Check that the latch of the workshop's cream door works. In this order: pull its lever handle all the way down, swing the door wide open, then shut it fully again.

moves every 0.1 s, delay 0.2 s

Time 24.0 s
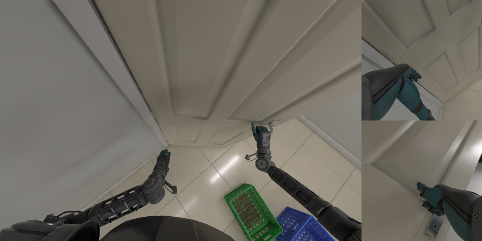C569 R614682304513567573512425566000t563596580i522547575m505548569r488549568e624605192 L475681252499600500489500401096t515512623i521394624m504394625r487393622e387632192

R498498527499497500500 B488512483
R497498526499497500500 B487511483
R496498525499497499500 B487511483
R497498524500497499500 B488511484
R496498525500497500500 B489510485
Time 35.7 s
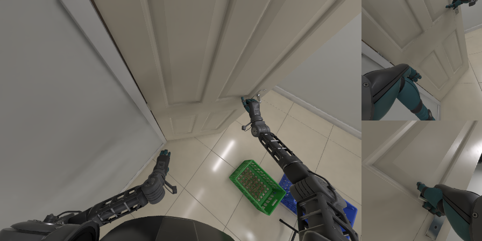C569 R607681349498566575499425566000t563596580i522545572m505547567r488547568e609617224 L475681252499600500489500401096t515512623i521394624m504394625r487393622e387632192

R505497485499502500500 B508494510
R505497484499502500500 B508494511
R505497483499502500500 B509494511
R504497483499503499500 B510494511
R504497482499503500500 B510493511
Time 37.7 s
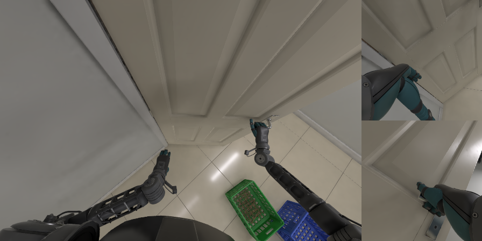C569 R612681308512566574511425565000t563596580i522544572m505547567r488547568e621609191 L475681252499600500489500401096t515512623i521394624m504394625r487393622e387632192

R500497475498504500500 B513488517
R499497475499503500500 B513487517
R498497475499503500500 B513486517
R498497474499503500500 B513486518
R498497475499504500500 B513486518
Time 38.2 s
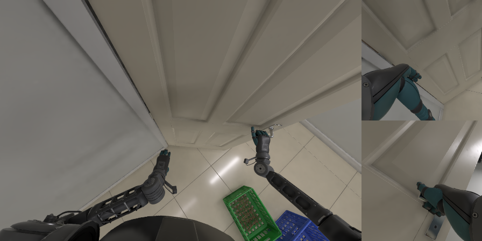C569 R612681295516566573515425564000t563596580i522544572m505547567r488547568e624604185 L474681252499600500489500401096t515512623i521394624m504394625r487393622e387632192

R497497475499504500500 B512486518
R497497475498504500500 B512486517
R496497475498503500500 B512486517
R495497475499503500500 B512485517
R495497475499503500500 B512485518
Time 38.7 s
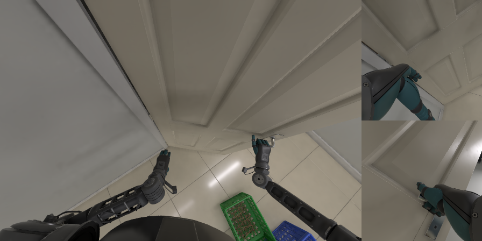C569 R610681283521566572518425563000t563596580i523544572m505547567r488547568e625600181 L475681252499600500489500401096t515512623i521394624m504394625r487393622e387632192

R495497476499504501500e503492498 B512485518
R495497477499504501500 B512485517
R495497477499503501500i500501499 B511485517
R494497477498503500500 B511485517
R494497477498503500500 B510485517
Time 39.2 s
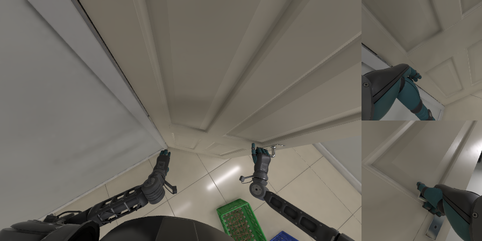C569 R607681270525566571523425562000t563596580i523544572m505547567r488547568e625598178 L474681252499600500489500401096t515512623i521394624m504394625r487393622e387632192

R494497478499504500500 B510485517
R494496478499503501500 B510485517
R493496479499503501500 B510486516
R493496480499503501500 B510486516
R493497481499503501500 B509486516
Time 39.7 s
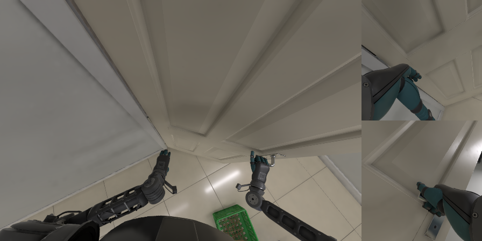C569 R603681259529566569526425561000t563596580i522544572m505547567r488547568e625597174 L474681252499600500489500401096t515512623i521394624m504394625r487393622e387632192

R493496481499503501500 B508485516
R493496481499503500500 B508485515
R493497481498503500500 B508486515
R493497482498503501500 B508487514
R493496483 B507487514
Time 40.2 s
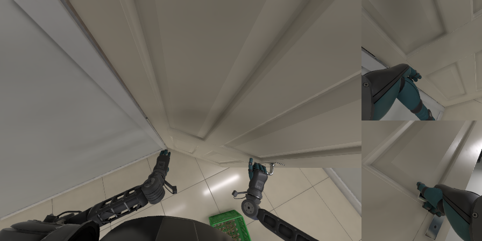C569 R598681250533566568529425559000t563596580i522544572m505547567r488547568e623599171 L474681252499600500489500401096t515512623i521394624m504394625r487393622e388632192

R493496483499502501500 B507487514
R494496483499502500500 B507487514
R493496485499503501500 B506488513
R494496486499502501500 B506488512
R494496486499502501500 B506489512
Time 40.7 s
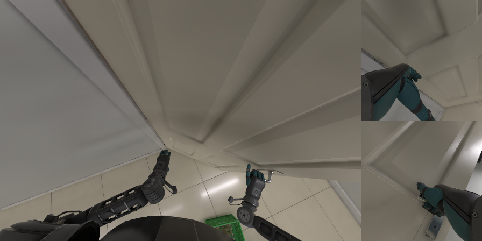C569 R594681242537566566532425558000t563596580i522544572m505547567r488547568e621600167 L474681252499600500489500401096t515512623i521394624m504394625r487393622e388632192

R494496486498502501500 B505489512
R494496487498502501500i500501499 B504489511
R494496487498502501500 B505490510
R495496488499502501500 B505491510
R495496489 B504491510
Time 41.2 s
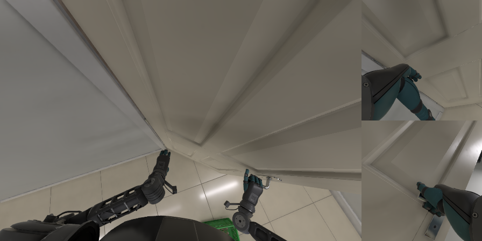C569 R590681236539566564535425556000t563596580i522544572m505546567r488547568e618602164 L474681252499600500489500401096t515512623i521394624m504394625r487393622e387632192

R495496489499501501500i500501498 B503491509
R495496489m500500499 B503492508
R496496490498501501500 B503492508
R497496491498501501500 B503493508
R497496491499501501500 B503493507
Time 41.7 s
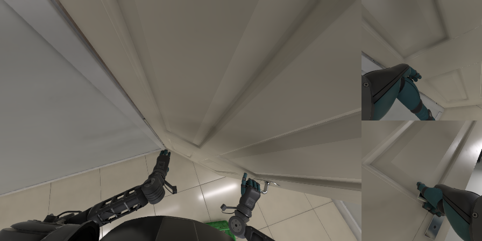C569 R586681231541566563536425555000t563596580i522543572m505546567r488547568e615604161 L474681252499600500489500401096t515512623i521394624m504394625r487393622e388632192

R497496492499501501500e501499501 B503494506
R497497493 B502495505
R498497494 B502496505
R498496494499500501500 B501496504
R498496494 B501496504
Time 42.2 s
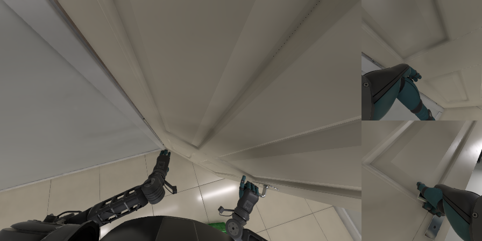C569 R584681228543566562538425554000t563596580i522543571m505546566r488547568e614605160 L474681252499600500489500401096t515512623i521394624m504394625r487393622e387632192

R499496494 B501497503
R500497495498500501500 B501498502
B501498502
R501496497
R501496497i500501499
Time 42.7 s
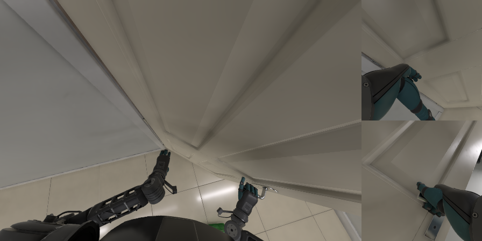C569 R583681226544565561538424553000t563596580i522543571m505546566r488547568e613606159 L474681252499600500489500401096t515512623i521394624m504394625r487393622e388632192

hold
hold
R505498505500499500500
R509498512500497500500
R515498522499495500500i500501499r500501499
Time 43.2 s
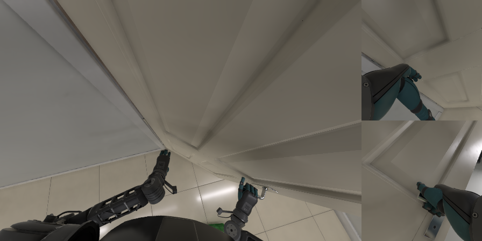C569 R583681226544566561538425554000t563596580i522543571m505546566r488547568e613606159 L474681252499600500489500401096t515512623i521394624m504394625r487393622e388632192

R519498530498493501500
R523497539498491501500
R525497546498489502500
R525497552498488502500i500501499
R524497555498488501500
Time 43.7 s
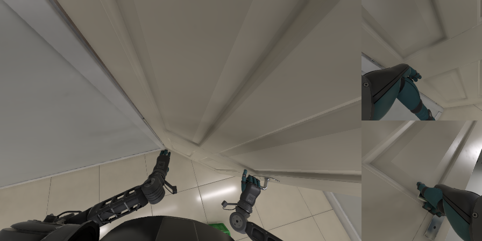C569 R589681238540565565533424556000t563596580i522543570m505545566r488547567e618603164 L474681252499600500489500401096t515512623i521394624m504394625r487393622e387632192

R522497556498488501500
R520498556498488500500r500500499
R519500556497489495500
R518504556496489490500
R517507557496489487500e498513521
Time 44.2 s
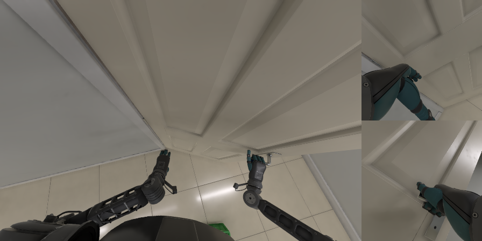C569 R600681265526566571522425562000t563596580i522543570m505545566r488546567e624600175 L475681252499600500489500401096t515512623i521394624m504394625r487393622e387632192

R516510556496489485500t502499501e495518523
R515511556497490483500e492522525
R514511556497490482500
R513510556498490482500
R512510557499490483500
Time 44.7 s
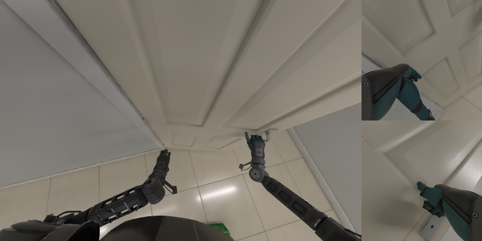C569 R608684293528562573494425566000t564597579i522543569m505546566r488546567e622607185 L475681252499600500489500401096t515512623i521394624m504394625r487393622e387632192

R510509557500490484500
R508508556500491485500
R506506550500492488500
R504504543500493491500
R502503534500494494500
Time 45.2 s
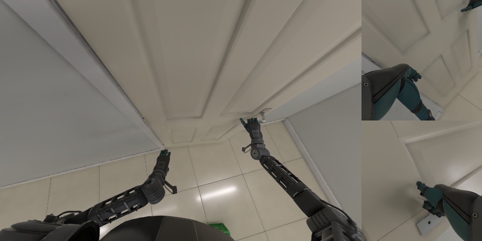C569 R613688322532554578463431562000t565596579i522544569m505546566r488546567e615618203 L475681252499600500489500401096t515512623i521394624m504394625r487393622e387632192

R501503528500495496500
R500502523499496498500
R500501519499497499500
R500501515499497500500
R500501512
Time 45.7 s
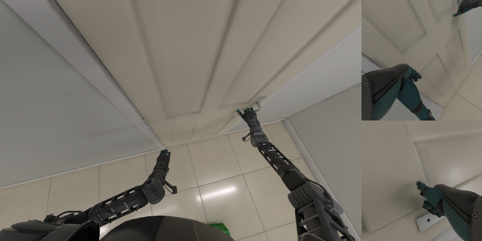C569 R612689339528550582450435557000t565596579i522544569m505546566r488546567e608621220 L475681252499600500489500401096t515512623i521394624m504394625r487393622e387632192

R501501510499498499500
R501500508
R500499508
hold
hold
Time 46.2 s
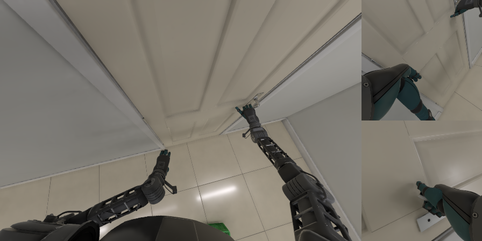C569 R612689345525550583448435555000t565596579i522543569m505546566r488546566e605620226 L475681252499600500489500401096t515512623i521394624m504394625r487393622e387632192

R498498505498500505500
R495495505497500510500
R492492504495501514500
R491491503494501516500m500501500e511493497
R491490503494501518500e511492498
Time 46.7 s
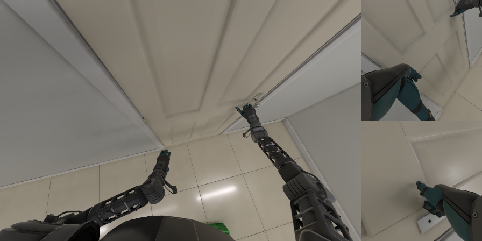C569 R610689345521553582451432555000t565596579i522543569m505545566r488546566e605620226 L475681252499600500489500401096t515512623i521394624m504394625r487393622e387632192

R491489503494501519500
R491488503494501519500
R492488503493500518500
R493489503494500516500
R495490503495500514500
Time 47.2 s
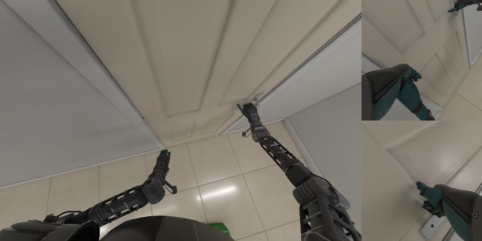C569 R606684344503563578474425561000t565596579i522543569m505545566r488546566e611616223 L475681252499600500489500401096t515512623i521394624m504394625r487393622e387632192

R497492500496501510500
R499494496497501505500
R501496492498501502500
R502497490m500500499r500500499
R502497492t499500500
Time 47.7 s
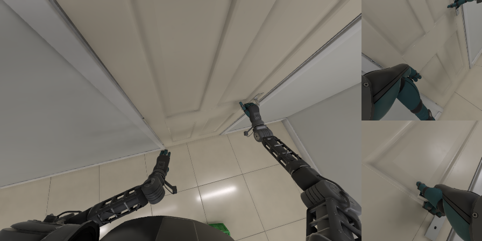C569 R603681342490566574490425566000t565596580i522543570m505545566r488546566e614613221 L475681252499600500489500401096t515512623i521394624m504394625r487393622e387632192

hold
hold
R502500494i500501502m500500504r500500502
R502500493i500509517m500506522r500503516
R502500492t501500500i500525527m500527540r499523534
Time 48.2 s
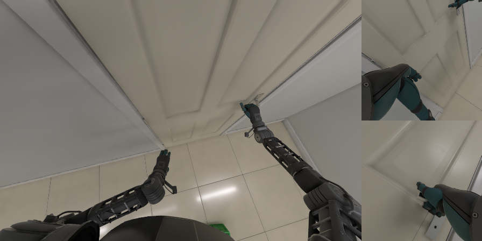C568 R603681341489567573491426567000t563596580i522544571m505546566r488546567e615613219 L475681252499600500489500401096t515512623i521394624m504394625r487393622e387632192

R502500494i501530527m500534537r499530533
R501500496i502527516m500528521r498530521
R500499497i500517507m500515507r499516506
R500495497m500508502r500505501
R501490498i500503500
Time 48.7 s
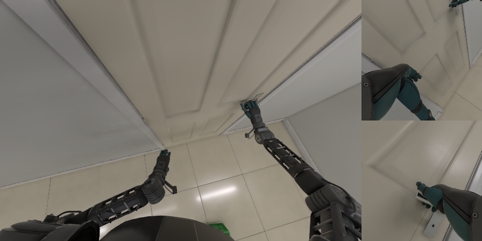C569 R604680339490567574491426566000t565596580i523573603m505576609r487574605e616612217 L475681252499600500489500401096t515512623i521394624m504394625r487393622e387632192

R501484498
R501479497
R501473493
R502470488e517479483
R505470479
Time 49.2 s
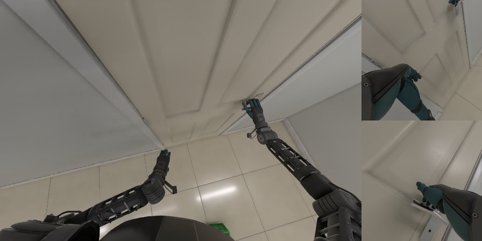C569 R604674338490567573491426567000t564596580i523581605m505584611r487579606e619609214 L475681252499600500489500401096t515512623i521394624m504394625r487393622e387632192

R508472471
R510478461
R511483455
R510488456
R509491461
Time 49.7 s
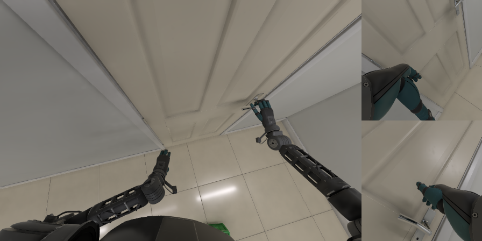C569 R607660326490567573491426567000t564596580i523581605m505584611r487579606e628596202 L475681252499600500489500401096t515512623i521394624m504394625r487393622e387632192

R507495470
R505498479
R503499489
hold
hold
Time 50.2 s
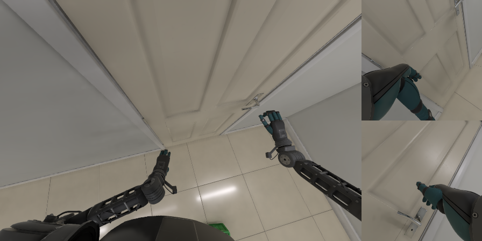C569 R611656308490567573491426567000t564596580i523581605m505584611r487579606e633580194 L475681252499600500489500401096t515512623i521394624m504394625r487393622e387632192

hold
R500500500
hold
hold
hold
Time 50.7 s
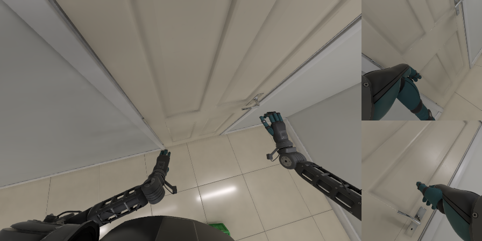C569 R612656307490567573491426566000t564596580i523581605m505584611r487579606e633579194 L475681252499600500489500401096t515512623i521394624m504394625r487393622e387632192

hold
hold
hold
hold
hold
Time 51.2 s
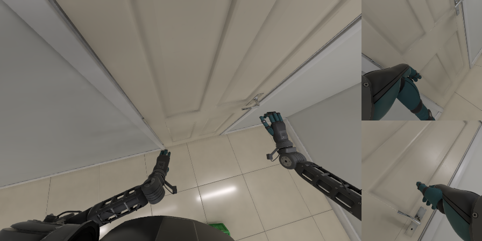C569 R612656307490567573491426566000t564596580i523581605m505584611r487579606e633579194 L475681252499600500489500401096t515512623i521394624m504394625r487393622e387632192

done
